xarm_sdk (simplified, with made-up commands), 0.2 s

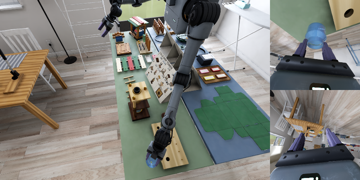R 567 -271 467, 71 -3 -71, -25 92 -29, 74. L 358 686 120, 28 31 -91, -76 65 -1, 53. Base. Camera 457 810 974, -9 -62 -78, -98 18 -3
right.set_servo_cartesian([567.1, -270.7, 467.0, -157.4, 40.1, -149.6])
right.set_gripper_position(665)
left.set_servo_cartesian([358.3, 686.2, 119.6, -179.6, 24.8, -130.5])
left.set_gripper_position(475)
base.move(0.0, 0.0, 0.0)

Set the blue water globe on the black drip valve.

right.set_servo_cartesian([567.0, -270.6, 466.8, -157.4, 40.1, -149.6])
left.set_servo_cartesian([358.1, 687.4, 154.8, -179.6, 24.9, -130.5])
left.set_gripper_position(385)
base.move(0.2, 0.1, 0.0)
